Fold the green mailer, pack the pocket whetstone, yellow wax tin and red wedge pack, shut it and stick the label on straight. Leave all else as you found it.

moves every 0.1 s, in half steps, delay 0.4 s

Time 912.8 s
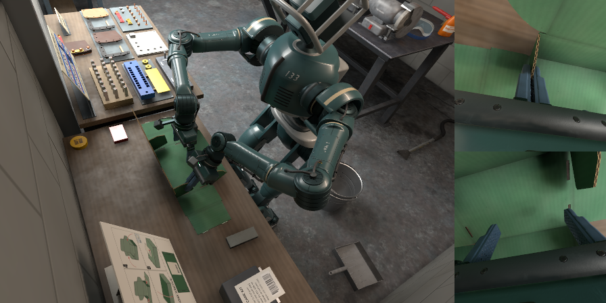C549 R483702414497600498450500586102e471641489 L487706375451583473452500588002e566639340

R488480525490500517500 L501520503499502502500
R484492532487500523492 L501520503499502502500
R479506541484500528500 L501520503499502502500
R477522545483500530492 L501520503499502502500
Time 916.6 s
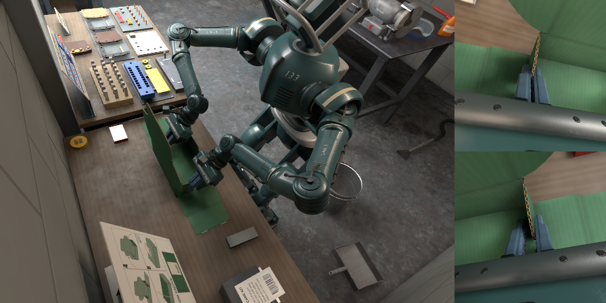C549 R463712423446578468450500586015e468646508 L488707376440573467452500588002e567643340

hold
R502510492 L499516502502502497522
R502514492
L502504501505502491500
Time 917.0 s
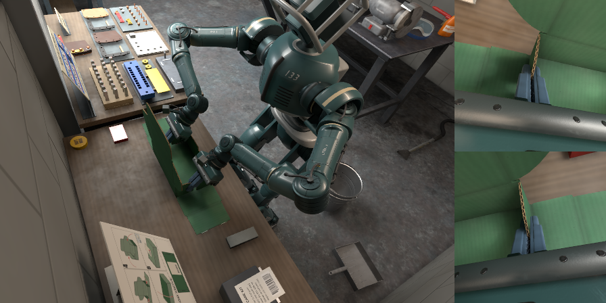C549 R462712424445578470451500587003e468646509 L488707376440573467451500587002e567643340

R501514498 L506474501510500483500
L507448504513500477500
L509442505514500476500
L510444503515498474500
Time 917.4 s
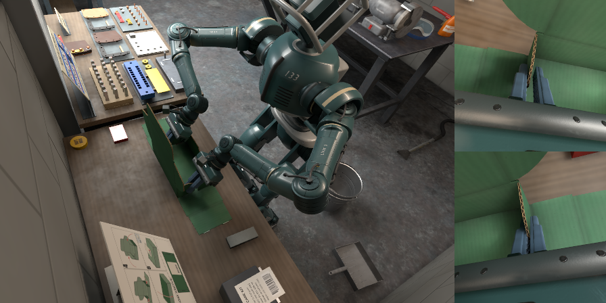C549 R463712424446578468450500587003e468646509 L488709376441574468452500588015e567644340

L510444503515498474500
L513448498513500477500
L521460487512500482500
L530478462511500481497
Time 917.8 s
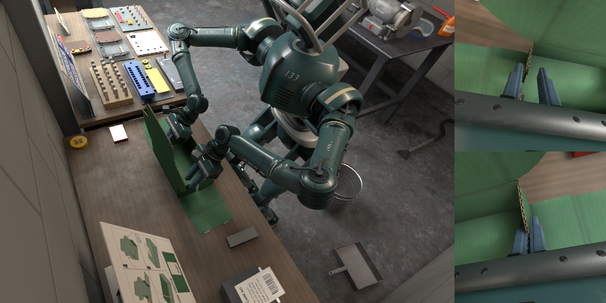C549 R463712424446578468450500587003e468646509 L490698377454585474452500588024e568636339

L537498438512500479500
L541508422513500477495
L542512420513500477500
L544512421514500476500e541504488
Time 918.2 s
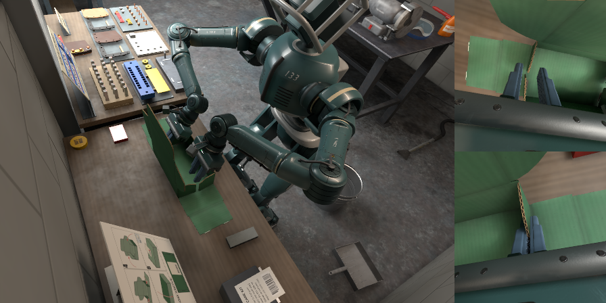C549 R463712424446578468450501587003e468646509 L493688376467593482451500587024e570630339

L543512423514500476500e532502492
L539518426512500479481e526504494
L535528433507500483500e516512495
L529540448504500489500
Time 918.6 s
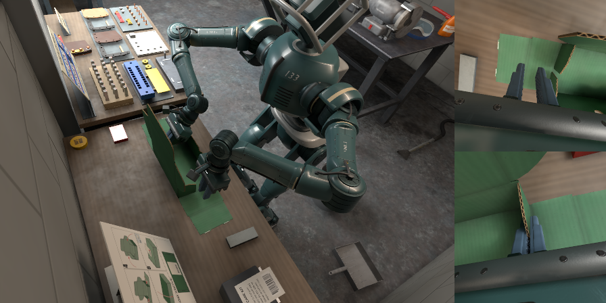C549 R463712424446578468450501587003e468646509 L503689359484598492451500587019e580631335

L519552465
L509564480
L503574490
L502562497500500500500
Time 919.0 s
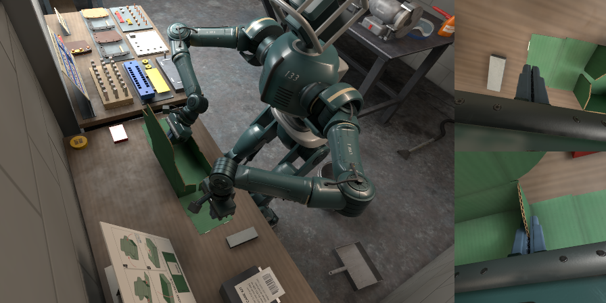C549 R463712424446578468450501587003e468646509 L511693344498600499451500587000e586632334

L500532500
hold
hold
hold
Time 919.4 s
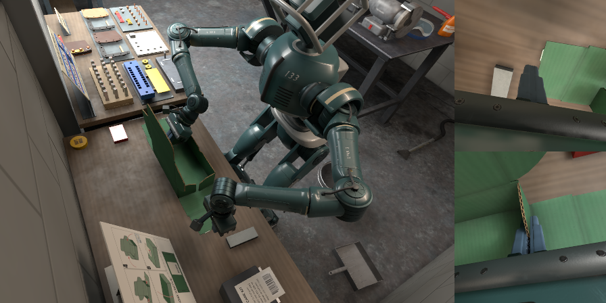C549 R463712424446578468450501587003e468646509 L513707341500600500451500587000e587637333

hold
hold
L500500500
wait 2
L498500499
hold
L500504500
L508518502500498500500
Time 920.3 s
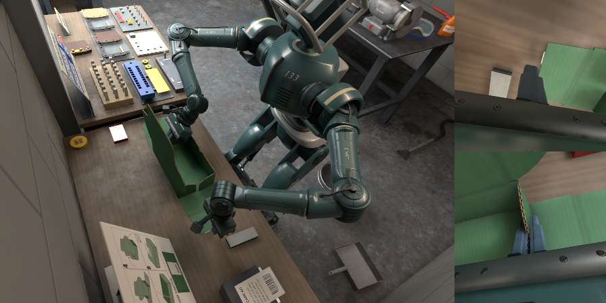C549 R463712424446578468450501587003e468646509 L513709341500600500451500587000e587639333

L513532505501496498500
L510534506501496498500
L501526507
L495514509
L492506510
L490502513
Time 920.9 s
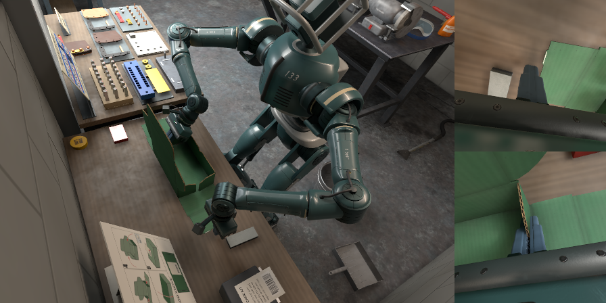C549 R463712424446578468450501587003e468646509 L515712341500600500450500587000e588640333

L490502515
L492498510
L495494504
L494480506
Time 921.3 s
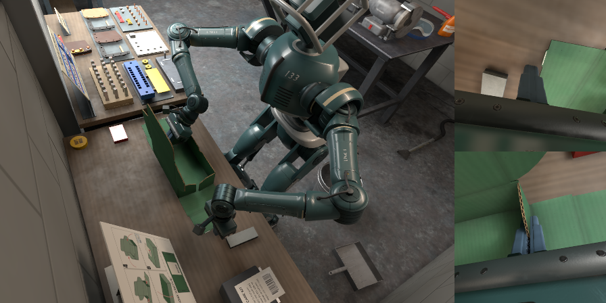C549 R463712424446578468450501587003e468646509 L515715343500600500449500586000e587641333

L493468508
L490464513503500502500
L489466517505500503500e502482501
L487468520511500509500
